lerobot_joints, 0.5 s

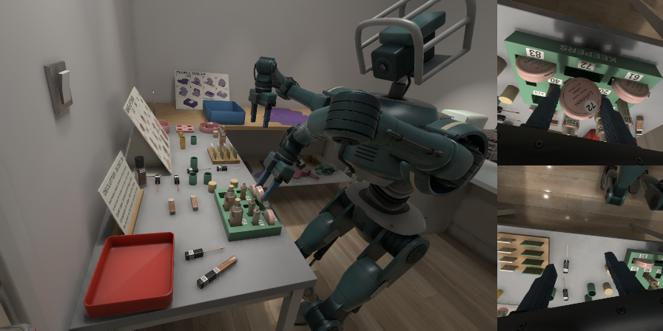R joints 105 81 -78 127 109 -110 30, 310 -330 1031, 0 0 -100, -34 94 0, 68. L joints 109 1 -112 114 73 -74 117, 379 -50 886, 45 0 -89, 0 100 0, 55. Torso joints 336. Base. Camera 669 584 1305, -31 -85 -43, -95 29 11
{"right_j1.pos": 104.9, "right_j2.pos": 81.0, "right_j3.pos": -78.0, "right_j4.pos": 127.2, "right_j5.pos": 109.0, "right_j6.pos": -109.6, "right_j7.pos": 30.1, "right_grip.pos": 61, "left_j1.pos": 108.7, "left_j2.pos": 0.8, "left_j3.pos": -111.8, "left_j4.pos": 113.9, "left_j5.pos": 73.3, "left_j6.pos": -73.5, "left_j7.pos": 117.2, "left_grip.pos": 50, "t1.pos": 336.0, "forward.pos": 0.0, "left.pos": 0.0, "turn_left.pos": 0.0}

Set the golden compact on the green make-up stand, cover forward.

{"right_j1.pos": 104.9, "right_j2.pos": 81.0, "right_j3.pos": -78.0, "right_j4.pos": 127.2, "right_j5.pos": 109.0, "right_j6.pos": -109.6, "right_j7.pos": 30.1, "right_grip.pos": 61, "left_j1.pos": 107.8, "left_j2.pos": 0.4, "left_j3.pos": -112.6, "left_j4.pos": 113.8, "left_j5.pos": 71.9, "left_j6.pos": -73.2, "left_j7.pos": 117.9, "left_grip.pos": 41, "t1.pos": 336.0, "forward.pos": 0.0, "left.pos": -0.2, "turn_left.pos": 0.0}
